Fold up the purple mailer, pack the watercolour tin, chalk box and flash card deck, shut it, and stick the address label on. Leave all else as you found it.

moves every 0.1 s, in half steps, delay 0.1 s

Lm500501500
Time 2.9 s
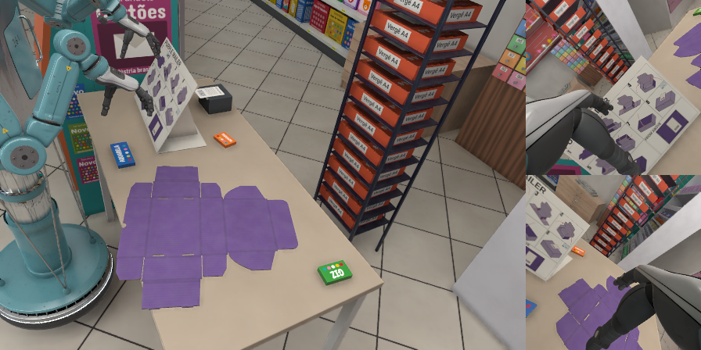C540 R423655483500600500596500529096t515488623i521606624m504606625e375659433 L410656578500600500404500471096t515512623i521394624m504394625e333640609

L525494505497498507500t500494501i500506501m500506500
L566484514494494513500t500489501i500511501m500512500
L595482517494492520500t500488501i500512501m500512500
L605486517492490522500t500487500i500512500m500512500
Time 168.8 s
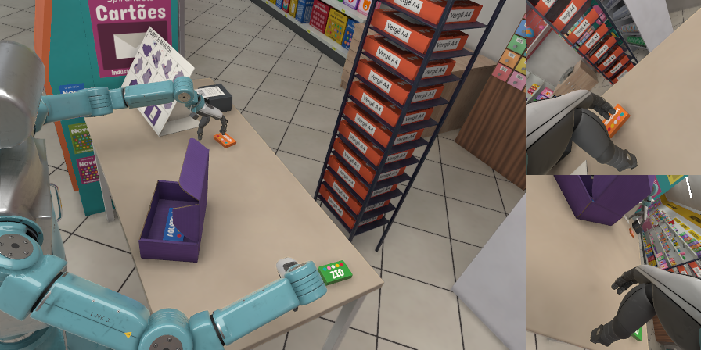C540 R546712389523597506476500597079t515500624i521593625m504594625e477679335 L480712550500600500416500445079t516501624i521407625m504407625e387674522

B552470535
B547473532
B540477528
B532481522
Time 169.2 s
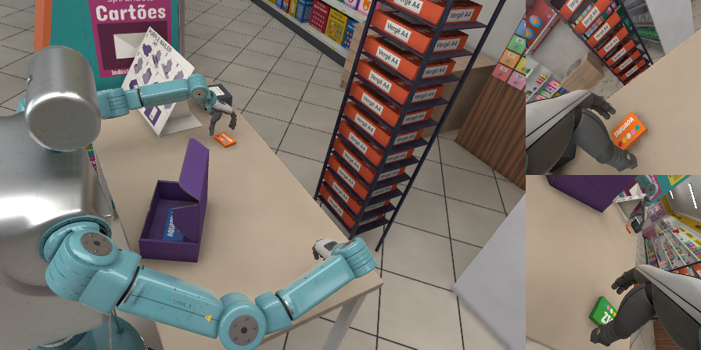C540 R571712407522597508466500594079t515500624i521593625m504594625e509679346 L488712560500600500423500437079t516501624i521407625m504407625e399674522

B522486516
B512492509
hold
hold
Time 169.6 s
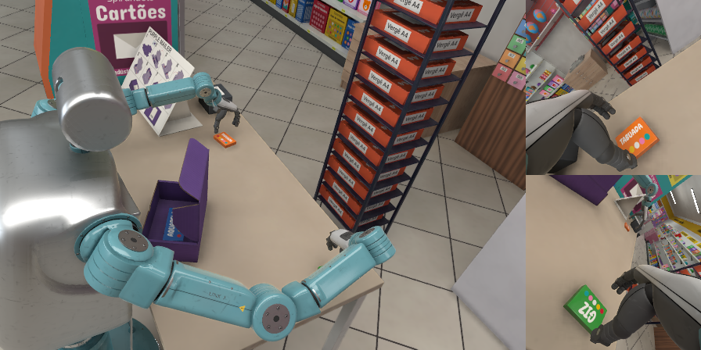C540 R580712414522597509462500593079t515500624i521593625m504594625e524679352 L491712564500600500425500433079t516501624i521407625m504407625e405674523

hold
hold
hold
hold
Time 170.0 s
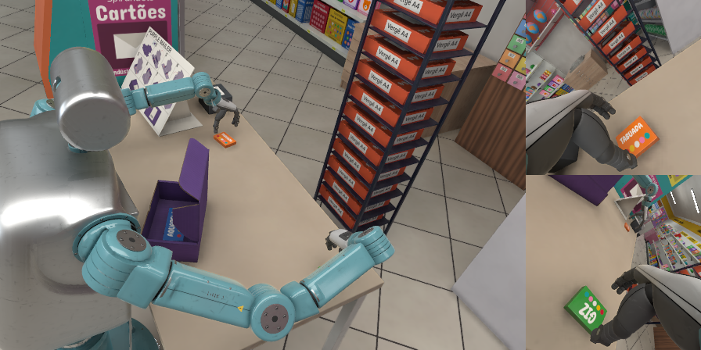C540 R579712414522597509462500593079t515500624i521593625m504594625e523679352 L491712564500600500425500434079t516501624i521407625m504407625e405674523

L500520498t499498500i500502500m500502500
L501540496t499495500i500505500m500505500
L501548496
L501542496t500498500i499500500m501500500
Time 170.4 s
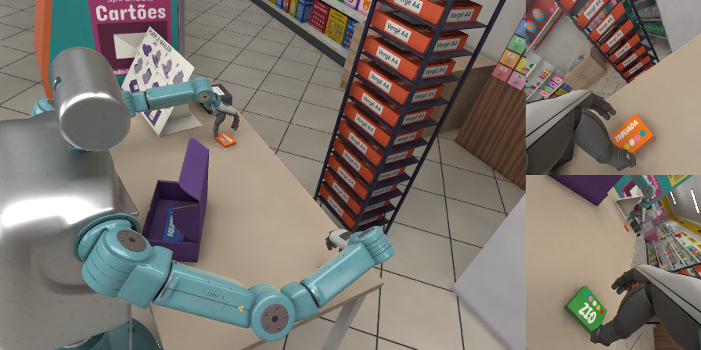C540 R580712414522597509462500593079t515500624i521593625m504594625e523679352 L491718564500600500425500434073t515498624i521410625m504410625e405676522

L499536496t500495500i500503500m500501500
L500528498t500498500i500502500m500502500
L500516500t500497500m500502500
L500506502t501500500
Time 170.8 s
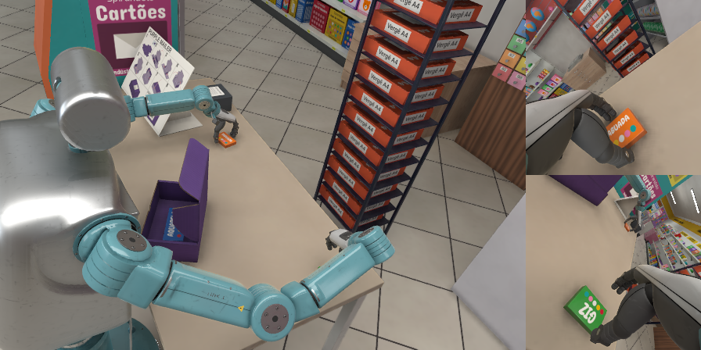C540 R580712414522597509462500593079t515500624i521593625m504594625e523679352 L491725563500600500425500434067t515494624i521412625m504412625e405679521

Lt501500500
Lt500501500
hold
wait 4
R500520498t500505500i500495500m500495500 Lt500495500i500505500m500505500
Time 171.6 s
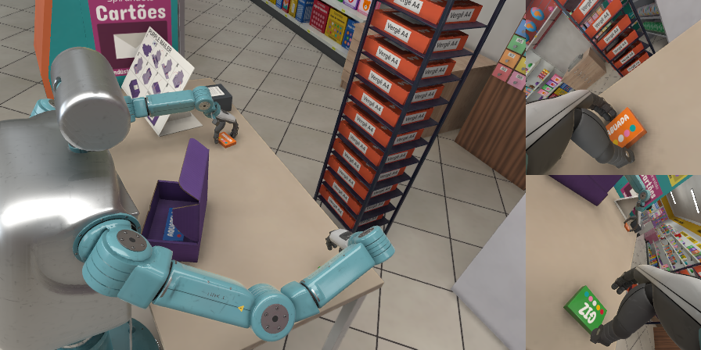C540 R580712414522597509462500593079t515500624i521593625m504594625e523679352 L491725563500600500425500434067t515494624i521412625m504412625e405679521

R499540496 L498494500
R499548496t500505500m500495500 L495472495t500495500i500505500m500505500
R499542496t500503500i500497500m500499499 L487448486500502500500t500496500i500505500m500505500
R500534498t500508500i500494500m500498499 L468442461500508500500t500496500i500505500m500505500
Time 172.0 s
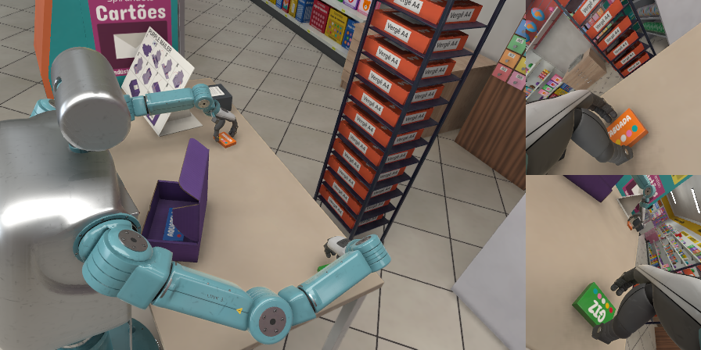C540 R579719414522597509462500593069t515505624i521588625m504589625e522682352 L490721563500600500425500434057t515490624i521418625m504417625e404679521

R500528500t500501500i500499500m500499500 L447446437500512500500t500496500i500505500m500505500
R500516500t500499500i500502500 L435452425500514500500t500496500i500505500m500505500
Ri500503500 L430452422498514500500t500496500i500505500m500505500e413476512
L430454420498514500500t500496500i500505500m500505500e418468509
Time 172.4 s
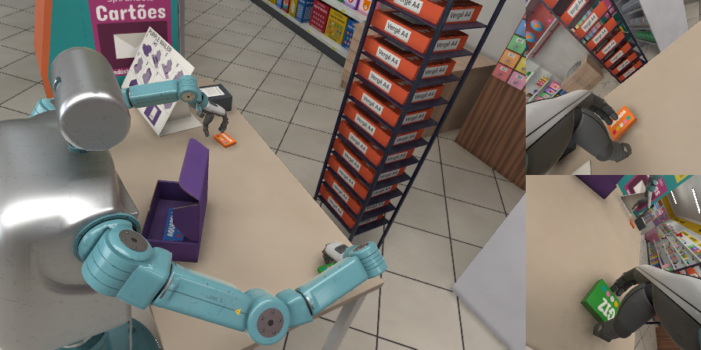C540 R579724413522597509462500593065t515507624i521587625m504588625e521684352 L479710550501600501420501440046t515485624i521424625m504424625e391676525

L432454417498514500500t500496500i500505500m500505500
L432454417498514500500t500496500i500505500m500505500
L435456425498514502500t500496500i500505500m500505500
L459472453498510502500t500495500i500505500m500505500
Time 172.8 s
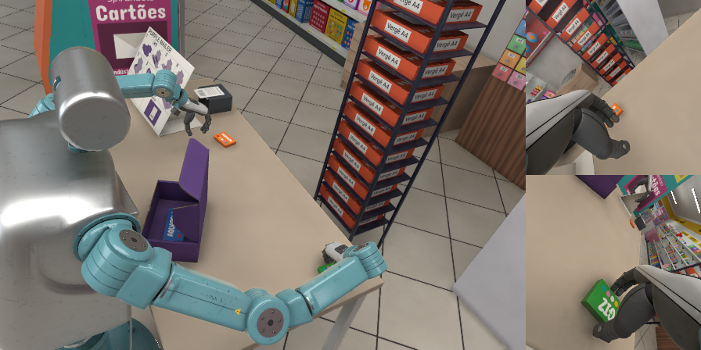C540 R579724413522597509462500593066t515506624i521588625m504588625e521684352 L465700533501600501414502448035t516480624i521431625m504430625e374669526

L484490481t500495500i500505500m500505500
Lt499495500i500505500m500505500
L502500502498500500500t499495500i500505500m500505500
Lt500495500i500506500m500505500
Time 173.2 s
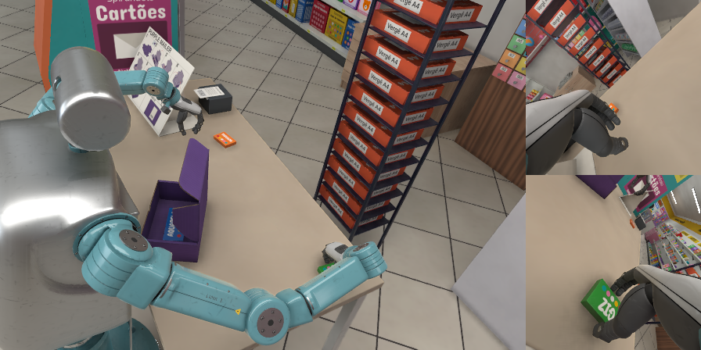C540 R580724413522597509462500593066t515506624i521588625m504588625e521684352 L461697529500600501413500451023t515475625i521437626m504436626e369666526

L500500500t500495500i500506500m500505500
Lt500495500i500506500m500505500
Lt500495500i500506500m500506500
R498498500 Lt500495500i500506500m500506500
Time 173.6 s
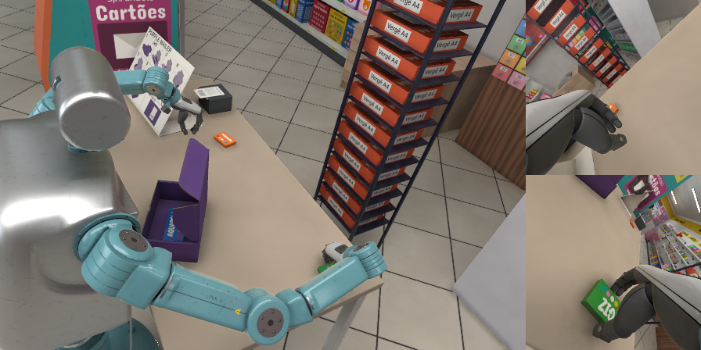C540 R579724413522597509462500593066t515506624i521588625m504588625e521684352 L461697529500600500413500451012t515470625i521443626m504442626e369666526

Lt500495500i500505500m500506500
Lt500494500
Lt500494500
Lt500494500
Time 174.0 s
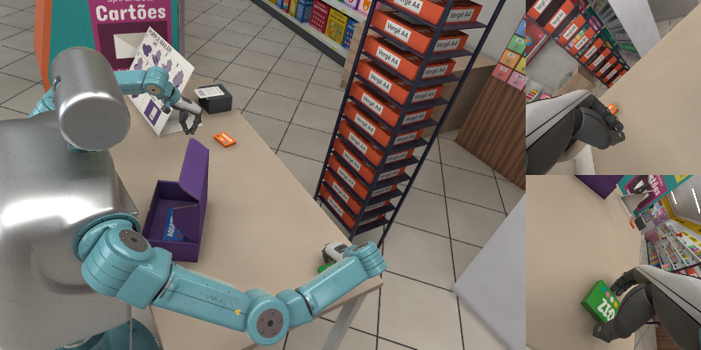C540 R579724413522597509462500593066t515506624i521588625m504588625e521684352 L461697529500600500413500451000t515463625i521449626m504449626e369666526

Lt500498499i500502499m500501499
Rt500505500i500494500m500495500 Lt500502500i500498500m500497500
Lt500516501i501484502m499484502
Rt500505500i500494500m500495500 Lt500529501i501470502m499466502
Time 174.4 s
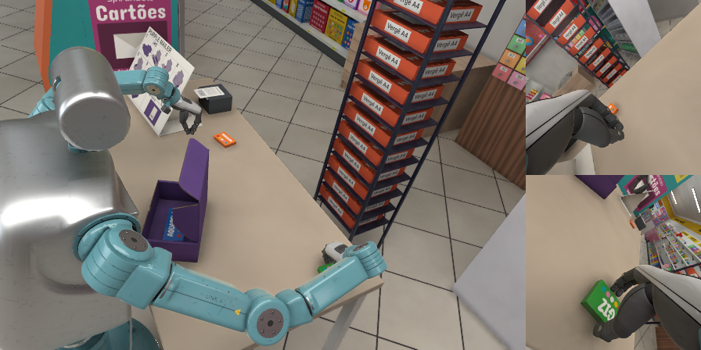C540 R579724413522597509462500593062t515509624i521585625m504585625e521684352 L461697529500600500413500451000t515462625i521448626m504448625e369666526

Rt500504500i500495500m500495500 Lt500532499i500470500m500466499
Rt500504500i500495500m500495500 Li499478498
Rt500504500i500499500m500495500 Li499487497m500490498
Rt501500500m499500500 Li500493499
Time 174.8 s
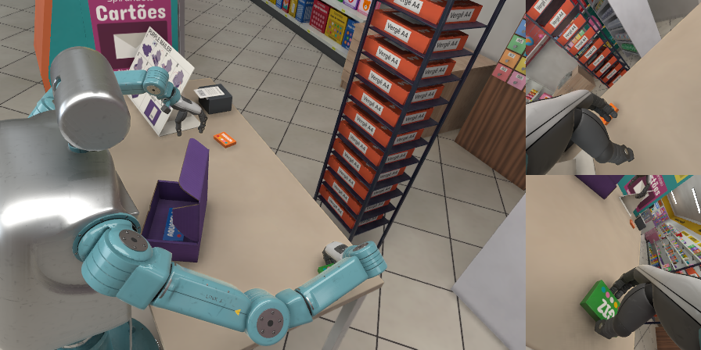C540 R579724413522597509462500593053t515512624i521579625m504580625e521684352 L461697529500600500413500451066t515494625i521415626m504412625e369666526

Rt500505500i500497500m500499500
Rt500511499i500493499m500498499 Lm500499500
Rt500514498i500491499m500496499
R498488500 L515508517500496500500
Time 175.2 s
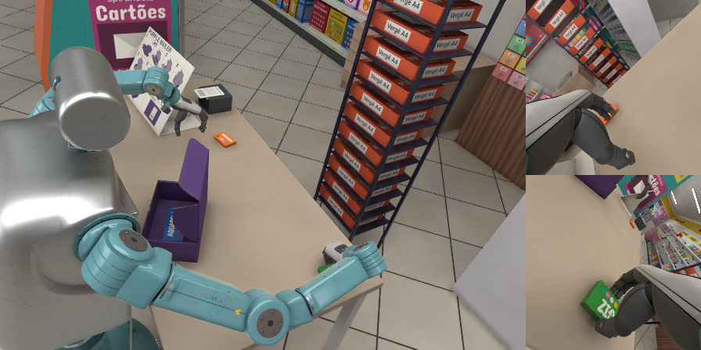C540 R579724413522597509462500593051t515513624i521579625m504580625e521684352 L461697529500600500413500451072t515497624i521410626m504410625e369666526

R496466499500502500500t501514498i500491499m500494499 L542524551500490500500
R487452494500510502500 L563538574500486500500
R469452487500520508500 L570542580500486500500
R454456482498526513500 L570540580500486500500
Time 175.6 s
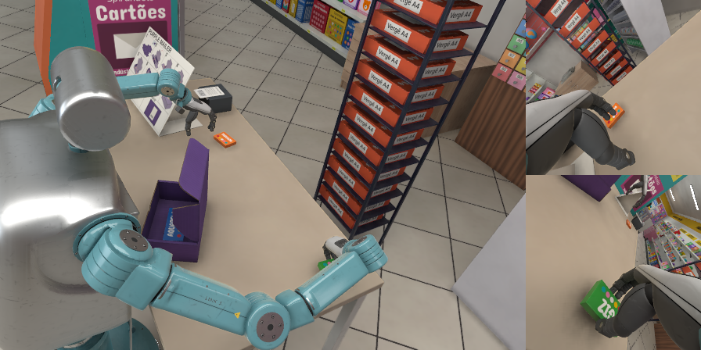C540 R577717413522597508467500594050t515514624i521579625m504579625e521683350 L470703540500600499417500445072t515497624i521410626m504410625e377671526

R449460479499530514500 L570540582502484500500
R449462479499530514500 L570542582502484500500
R447464479499530514500 L570540582502484498500e589504487
R448464481499532514500 L555532565502488498500e573496488
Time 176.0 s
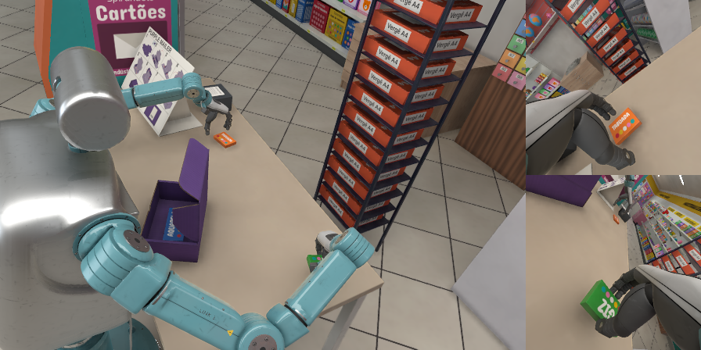C540 R566709408513599503487499599050t515514624i521579625m504579625e518686339 L485711557499600499423499436072t515497624i521410626m504410625e395676524

R448466481499532514500 L529514533
R449464479501530514500
R449462479501530514500 L500498502
R461472485498524513500
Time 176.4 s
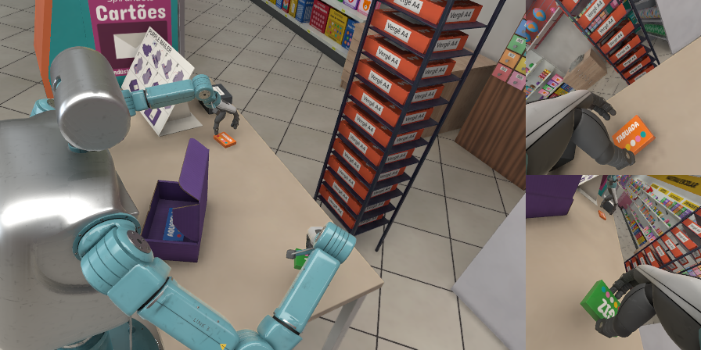C540 R556702404506600501508499600050t515514624i521579625m504579625e515687331 L491714563500600499426500433072t515497624i521410626m504410625e405675523

R478488492
R495496497500504502500
R500500500
L500500500
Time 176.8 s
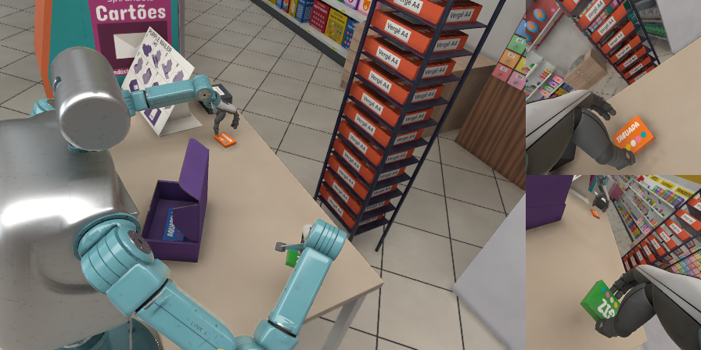C540 R551698402500600500519500598050t515514624i521579625m504579625e514686327 L491714563500600500426500433072t515497624i521410626m504410625e404675523

L500504500t500498500i500501499m500503500
L500526500t500495500i500501500m500501500
L500548500t500491500i500503500m500503500
L500552500t500499500i500501500m500501500
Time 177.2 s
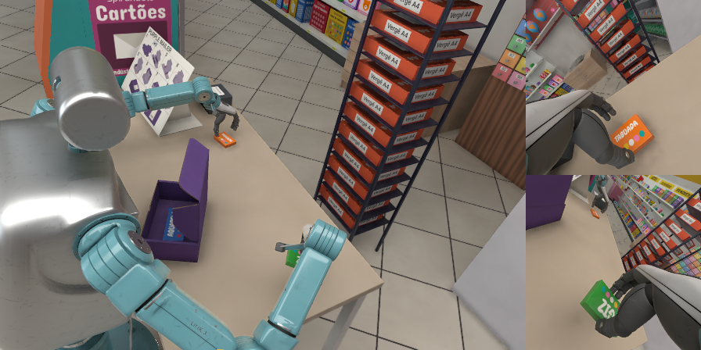C540 R551699402500600500519500598050t515514624i521579625m504579625e514686327 L491718563500600500426500433068t515494624i521411625m504411625e404676522

L502540500i500501500
L500522500t500504500
hold
hold
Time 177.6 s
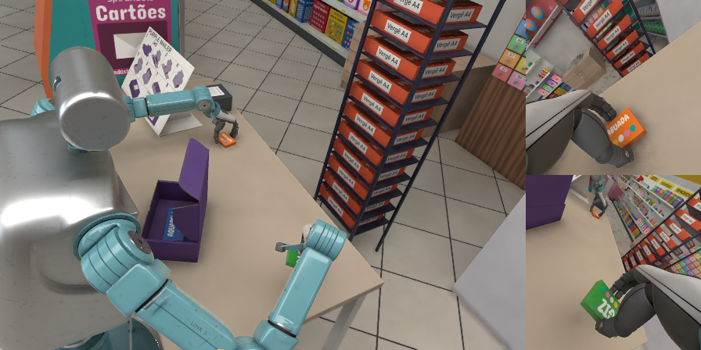C540 R551699402500600500519500598050t515514624i521579625m504579625e514686327 L491725563500600500426500433066t515493624i521412625m504412625e405679521

L500500500
hold
Lt500494500i500505500m500505500
hold
Lt500494500i500505500m500505500
Lt500495500i500505500m500505500
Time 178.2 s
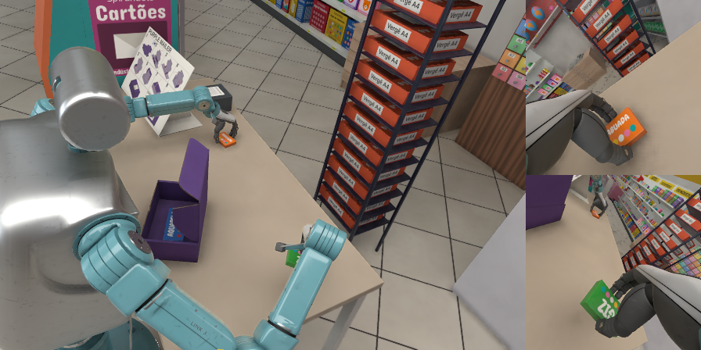C540 R551699402500600500519500598050t515514624i521579625m504579625e514686327 L491725563500600500426500433058t515489624i521416625m504416625e405679521

Lt500496500i500505500m500505500
Lt500496500i500505500m500505500
Lt500498500i500501500m501500500
Lt500492500i500503500m500501500
Lt501487499i500506499m500502499
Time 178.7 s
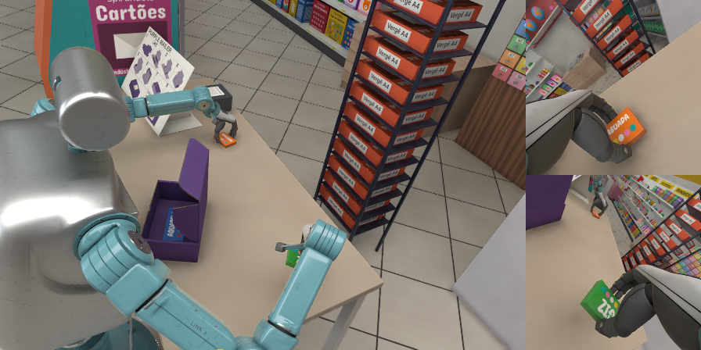C540 R551699402500600500519500598050t515514624i521579625m504579625e514686327 L491725563500600500426500433053t515488624i521420626m504420625e405679521

Lt501486498i500508499m500504499
L498486498500502502500t501486498i499510499m500506499
L495462495
L481444477502504500500
L460442451500508500500
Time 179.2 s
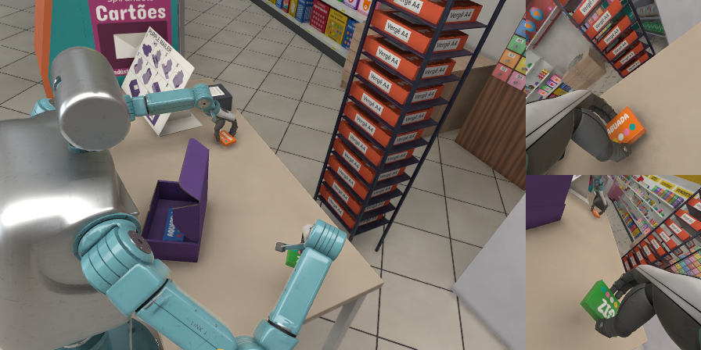C540 R551699402500600500519500598050t515514624i521579625m504579625e514686327 L490721563500600500425500434050t515485624i521420625m504420625e404678522

L442448431500512500500
L437450424500514500500
L437452422498516500500e421474513
L436452420498516502500
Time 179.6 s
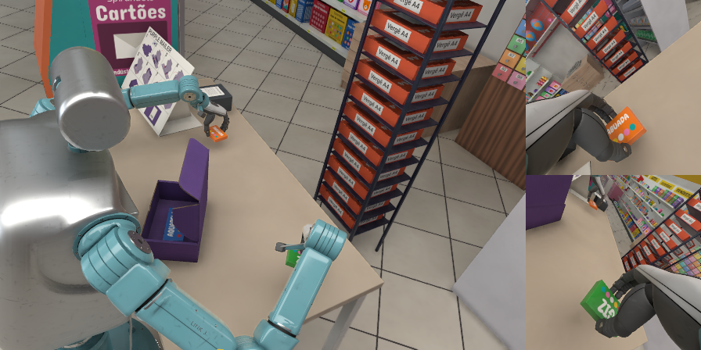C540 R551699402500600500519500598050t515514624i521579625m504579625e514686327 L480710551500600501420501440050t515486624i521421625m504420625e390676525

L436452420498516502500
L436452420498514500500
L450462438498512500500
L474482468
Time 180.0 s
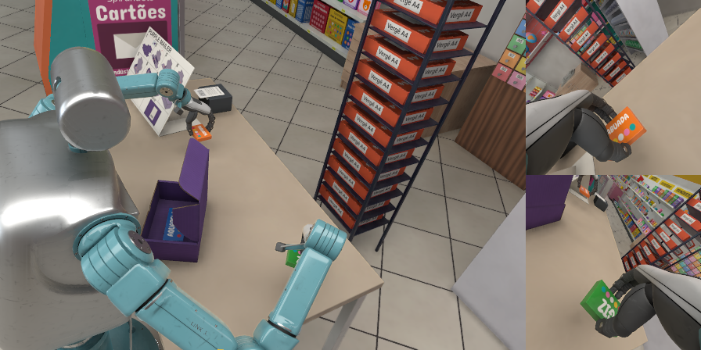C540 R551699402500600500519500598050t515514624i521579625m504579625e514686327 L467700534500600501414501449050t515486624i521421625m504420625e375669526

hold
hold
hold
R500498500 B499501499
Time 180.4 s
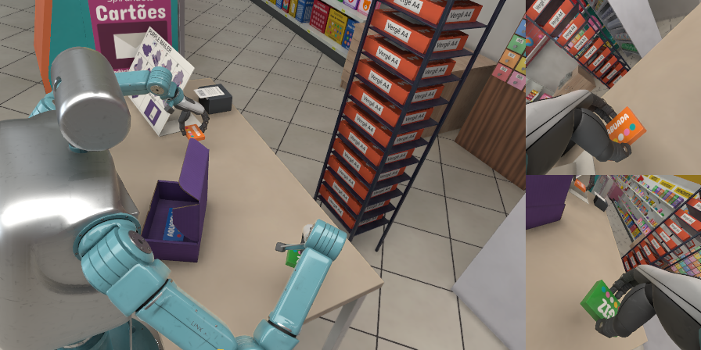C540 R551699402500600500519500598050t515514624i521579625m504579625e514686327 L463698530500600501413500451050t515486624i521421625m504420625e372668526

B496505495
B491513487
B484522477
B478531468
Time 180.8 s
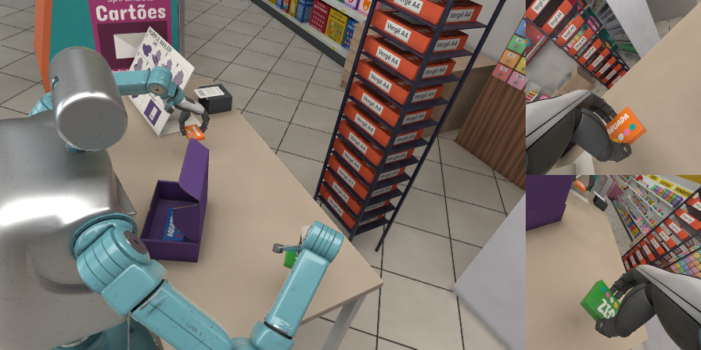C540 R548699401500600500521500598050t515514624i521579625m504579625e510686326 L463698530500600501412500453050t515486624i521421625m504420625e371668527

B473539461
B469545455
Lt499487498i500509499 B466549450
B464553446
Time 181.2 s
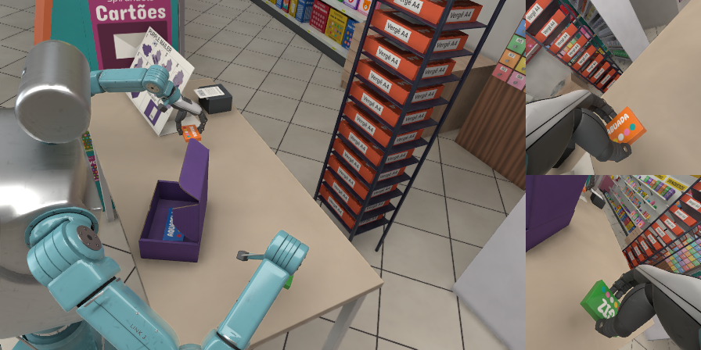C540 R533699392500600500530500595050t515514624i521579625m504579625e484686321 L461697529500600501408500461050t515486624i521421625m504420625e369668537

B463555445
B463554445
B465552447
B467548451
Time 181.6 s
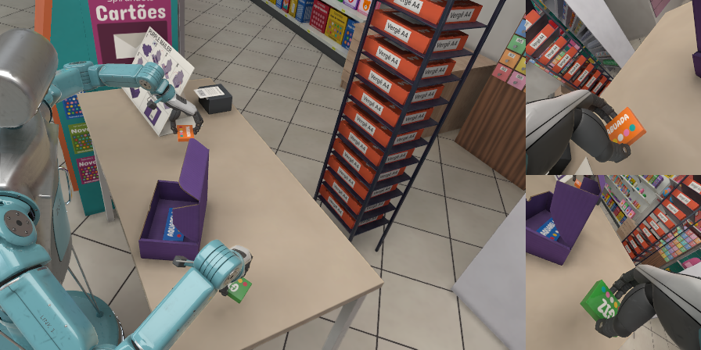C540 R502698381501600500547500588050t515514624i521579625m504579625e445686320 L456697529500600501402500479050t514486624i521421625m504420625e368668551

B470543456
Lt502486498i500509499 B475536463
B480529470
L502500500 B486520479
